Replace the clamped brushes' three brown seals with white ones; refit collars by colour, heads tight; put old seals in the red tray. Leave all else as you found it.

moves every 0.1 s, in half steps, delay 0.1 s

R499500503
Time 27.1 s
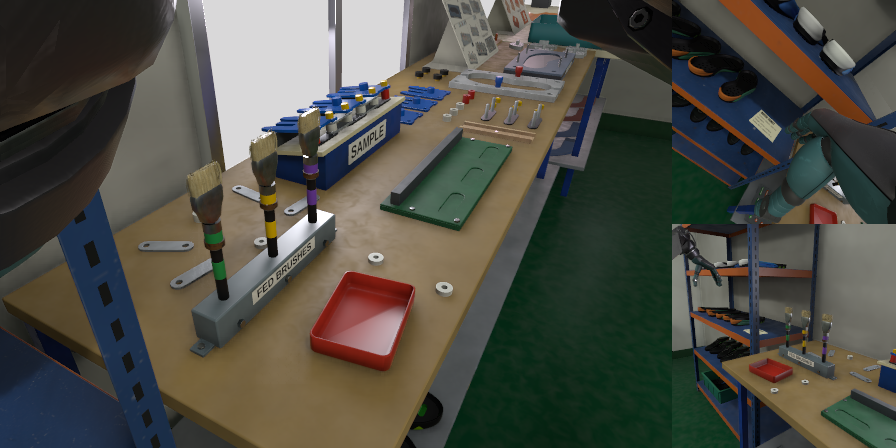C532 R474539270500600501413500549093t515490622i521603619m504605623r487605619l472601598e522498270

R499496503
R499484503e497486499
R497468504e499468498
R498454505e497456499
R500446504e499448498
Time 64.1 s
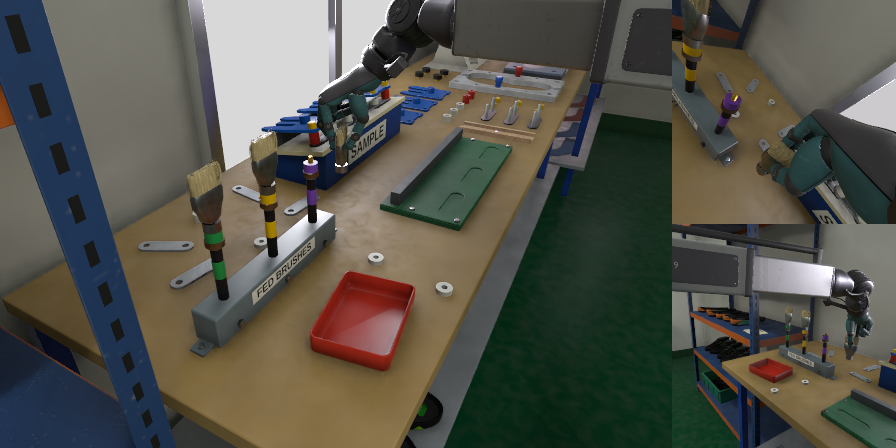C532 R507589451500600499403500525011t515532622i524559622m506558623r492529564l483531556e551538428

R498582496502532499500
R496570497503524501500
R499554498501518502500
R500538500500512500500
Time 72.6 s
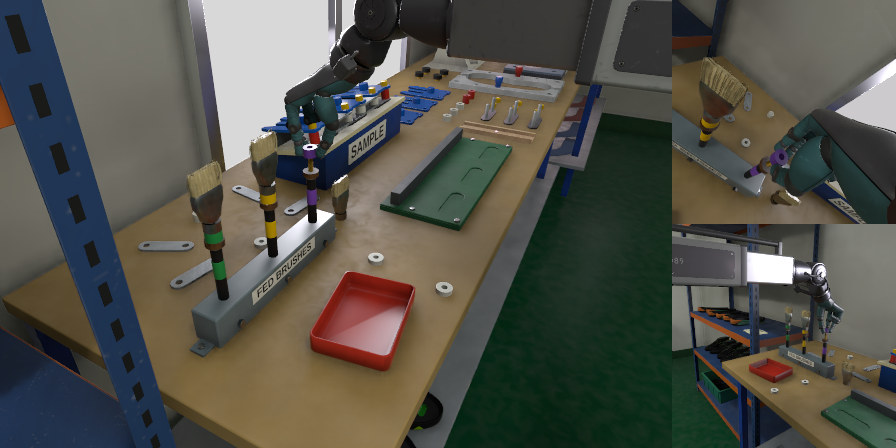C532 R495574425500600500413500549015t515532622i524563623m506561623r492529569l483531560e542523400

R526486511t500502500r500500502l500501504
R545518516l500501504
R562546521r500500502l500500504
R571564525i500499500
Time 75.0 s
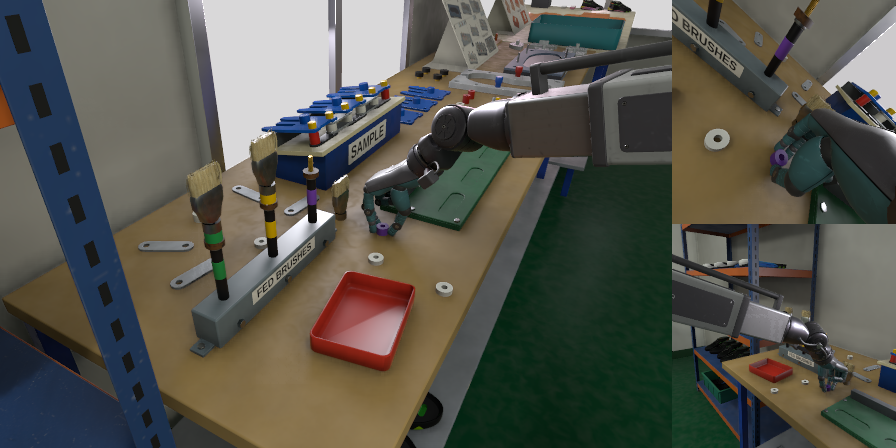C532 R526619435500600500413500549015t515531622i524563623m506561623r492530572l482531565e568561408

Rt501512496i499494499m500495498r500499496l501500496
Rt501513496r500499496
Rr500499496l501500496
Rt500506498i499497499m500498499r500500499l501500500
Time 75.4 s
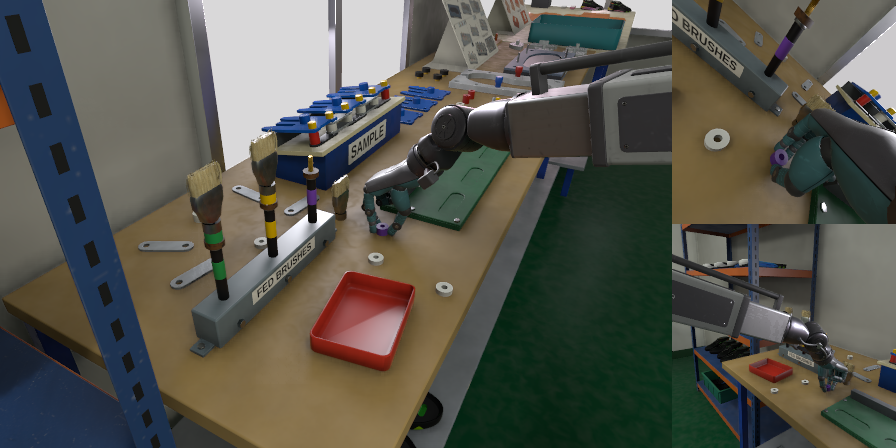C532 R526619435500600500413500549014t515532621i524563623m506560622r492529568l483531561e568561408

Rt500499500i500500499m500501500r500501502l500500502
Ri500501500
Rt500499500i500501500m500501500
Rt500498500i500501500m500502500
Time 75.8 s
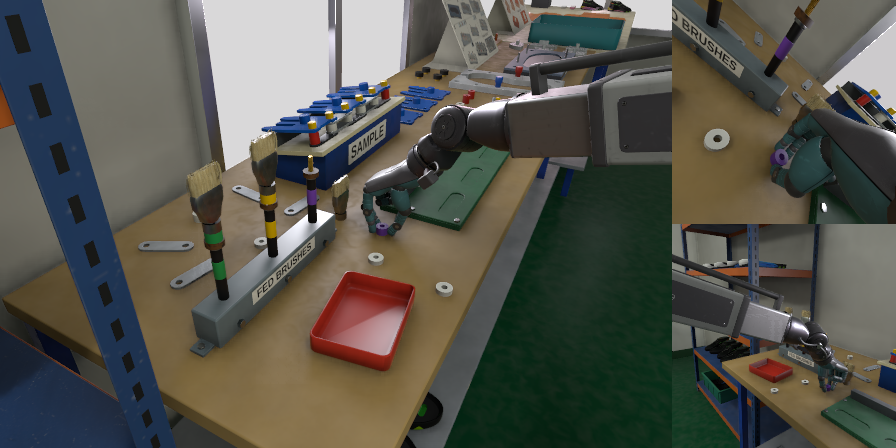C532 R526619436500600500413500549016t515532621i524564623m506561622r492529569l482531562e568561408

Ri500501500
Rt500493501i500505500m500507501l500500501
Rt500490501i500506500m500512501r499501503l500500502
Rt500489501i500506500m500514501r499501504
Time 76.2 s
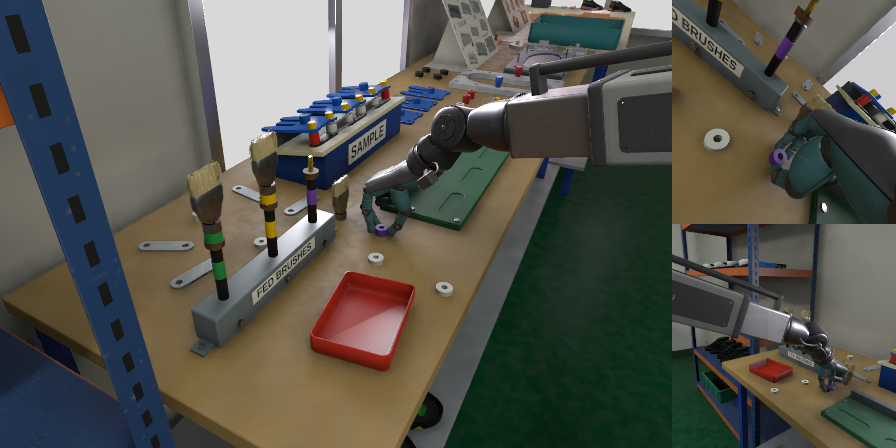C532 R526619436500600500413500549022t515530621i524569623m506565622r492530570l482531562e568561408

Rt500489501i500503500m500512501r499502504l500500502
Rt500491501i500501500m500509501r500501503l500501502
Rt500495501m501504501r500501505l500501507
Rt500502501m500501501r500500503
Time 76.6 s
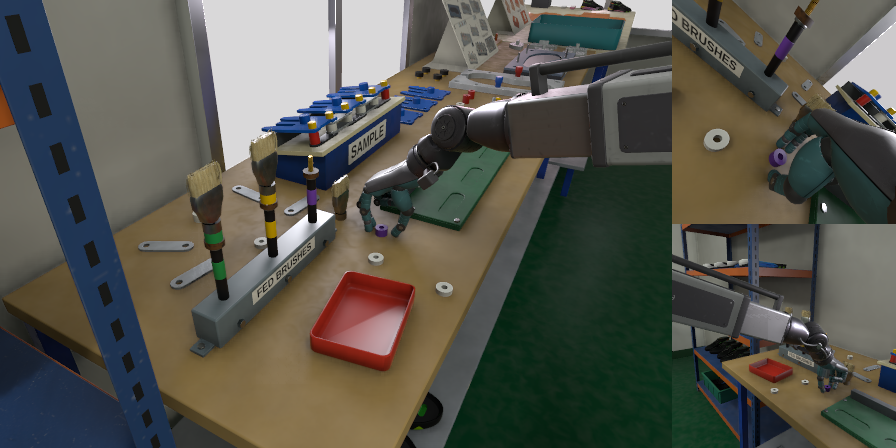C532 R526619436500600500413500549034t515523621i524572623m506573622r491531575l482531565e568561408

Rt500508499i499498500m500497500r500499500l500500503
Rt501512498i499495500m500495499r500499496l501499497
Rt501512497l502499496
R500494500t501508498i500496499m500494499r500499496l502500496
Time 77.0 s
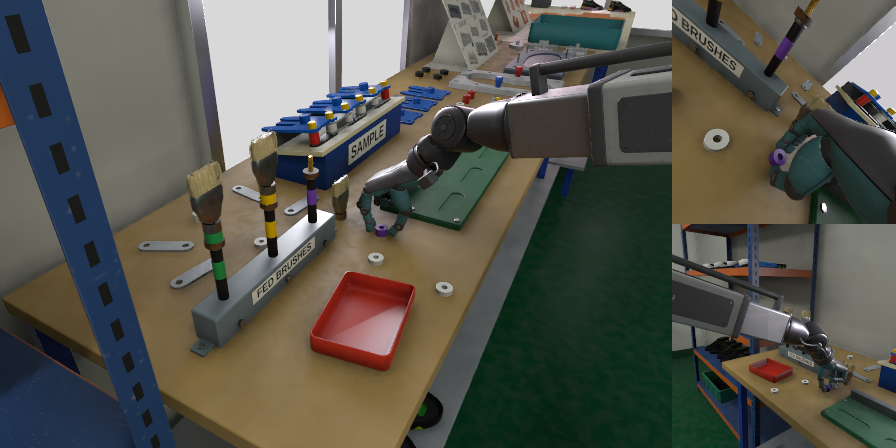C532 R526619436500600500413500549024t516531620i523568623m506573622r492531575l482531567e568561408

R500478500t499491502i501503500m500499501r500501503l500501502
R498454501t499488503i501504500r500501503
R498432501t499488503i501504501l500500504
R485418501t499496501i500502500r500500501l499501504
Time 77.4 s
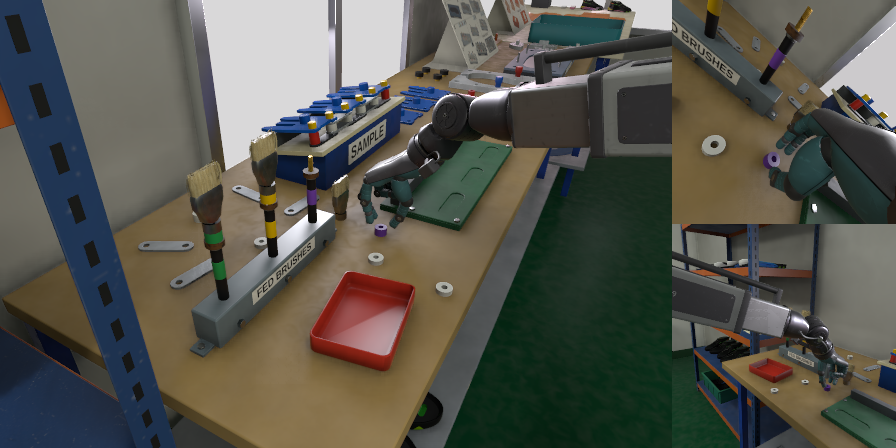C532 R526613436500600500413500549030t515525622i524570623m506571623r492531577l483532568e568557408

R465414503l500501502
R442422507t500501500i500499500
R423436510t500501500l500501501
R413444504
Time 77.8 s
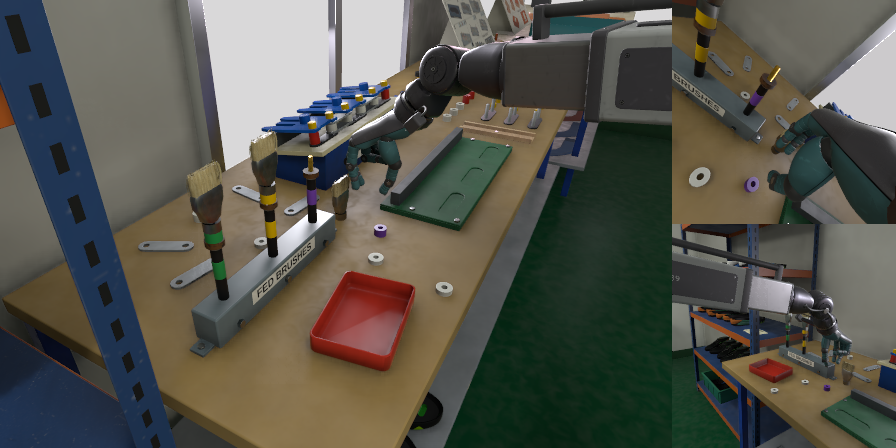C532 R518596436500600500413501549033t515523622i524571623m506571623r492531578l482532570e563543408

R413444495l500500501
R423440481
R440436462
R458448452
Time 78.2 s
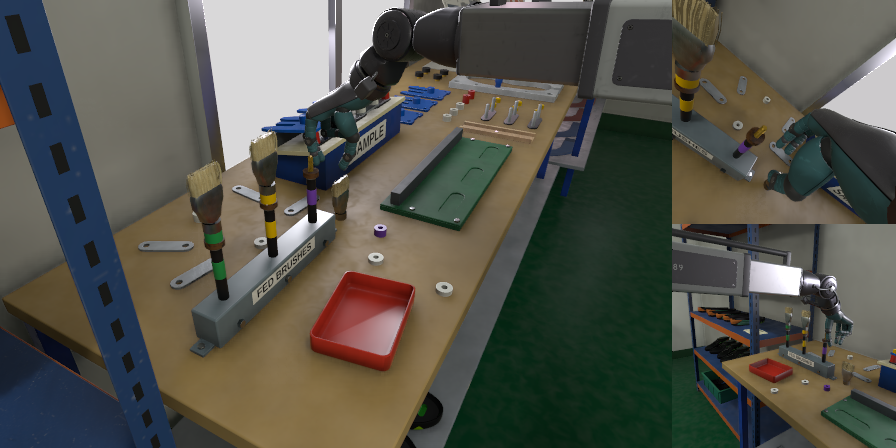C532 R501584434501600500413501549032t515524622i524571623m506571623r492531578l482532570e547533408

R472472454
R482502467
R493530483
R497542495
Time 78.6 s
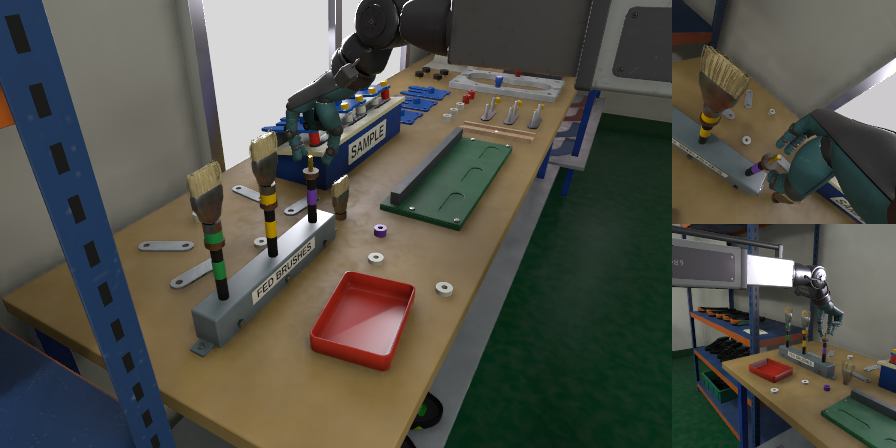C532 R496580425500600500413500549032t515524622i524571623m506571623r492531578l482532570e542527401

R500538500
R499526503
hold
hold
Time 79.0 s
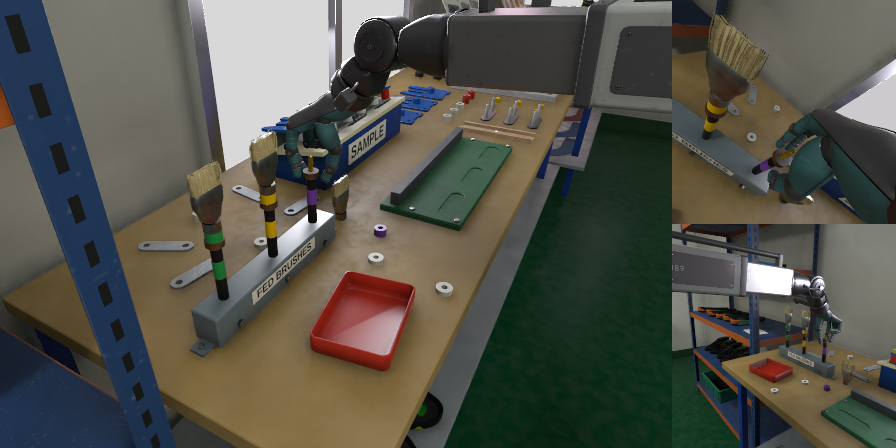C532 R495586425500600500413500549032t515524622i524571623m506571623r492531578l482532570e541534400

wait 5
Rt500504500i500496500m500497500
Rt500506500i500494500m500495500
Ri500494500m500495500
Rt500505500i500494500m500495500
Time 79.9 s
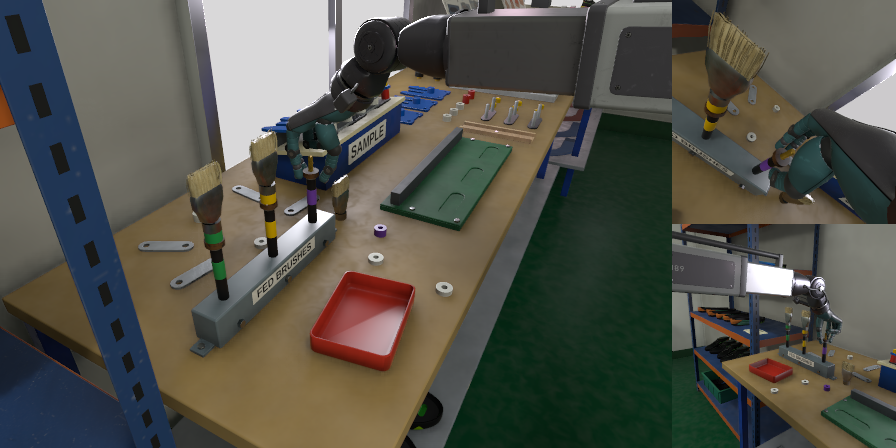C532 R495586425500600500413500549024t515528622i524567623m506568623r492531578l482532570e541534400

Rt500505500i499499500m500495500
Rt500505500m500499500
Rt501505498i499495499m500497499
Rt502515494i499488497m500492496r500499496l501500497
Rt503523489i498483496m499486494l502499496
